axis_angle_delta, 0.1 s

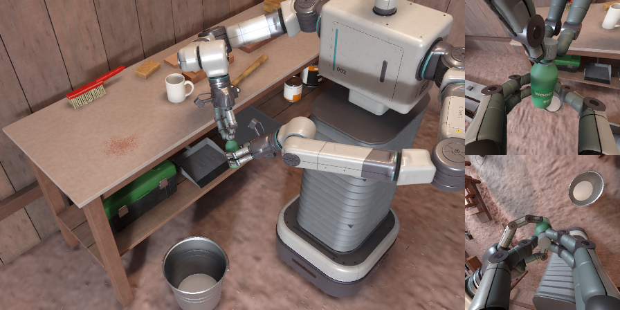R 563 -150 1038, 12 33 -93, -31 -88 -36, 9, tips 0 -13 145, 12 12 146, -12 14 146. L 568 -126 975, 33 -75 -58, -95 -26 -19, 29, tips 0 24 145, 12 -22 146, -12 -22 146. Camera 1249 545 1890, -51 -51 -69, -70 71 -1

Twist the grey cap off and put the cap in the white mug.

right position: -0.1 0.1 0.1; rotation: -0.12 -0.32 0.94 26.1; gripper: 0.0; thumb: 0.0 2.7 -1.5; index: 0.0 -2.0 -1.0; middle: 0.0 -2.4 -1.2
left position: 0.0 0.0 0.0; rotation: -0.55 -0.32 -0.77 0.1; gripper: 1.4; thumb: 0.0 -3.0 -1.4; index: 0.0 2.2 -0.9; middle: 0.0 2.3 -0.8
